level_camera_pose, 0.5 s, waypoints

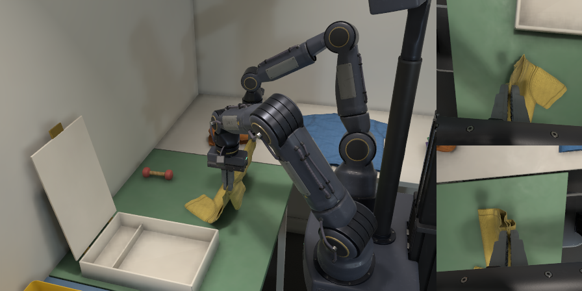R 92 828 1467, 0 100 0, 95 0 -30, 4. L 1 827 1175, 0 100 1, -95 -1 31, 4. Base. Camera 984, -2 50 86, 100 3 0
R523707617500600500595500470004 L500707544500600501405499531004 B500500500

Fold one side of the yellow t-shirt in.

R530691614500600500595500470006 L507690542500600501405500531005
